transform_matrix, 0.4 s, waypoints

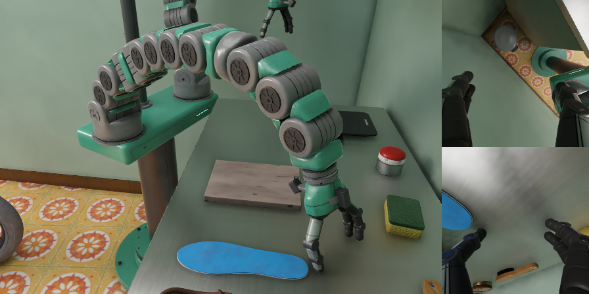R 862 -411 931, 34 -2 -94, 29 95 9, 94, tips 0 -56 145, 12 55 147, -12 55 147. L 332 433 1119, 0 0 -100, -36 -93 0, 126, tips 0 75 145, 12 -74 147, -12 -74 147. Camera 932 -916 1421, -47 72 -50, 84 54 -1
right matrix: -0.895 0.291 0.339 0.862 0.304 0.953 -0.016 -0.411 -0.328 0.088 -0.941 0.931; gripper: 0.094; thumb: 0.000 -0.056 0.145; index: 0.012 0.055 0.147; middle: -0.012 0.055 0.147
left matrix: 0.931 -0.364 -0.001 0.332 -0.364 -0.931 0.000 0.433 -0.001 0.000 -1.000 1.119; gripper: 0.126; thumb: 0.000 0.075 0.145; index: 0.012 -0.074 0.147; middle: -0.012 -0.074 0.147

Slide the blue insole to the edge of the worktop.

right matrix: -0.895 0.291 0.338 0.834 0.303 0.953 -0.016 -0.423 -0.327 0.088 -0.941 0.926; gripper: 0.095
left matrix: 0.931 -0.364 -0.002 0.333 -0.364 -0.931 0.002 0.433 -0.002 -0.001 -1.000 1.120
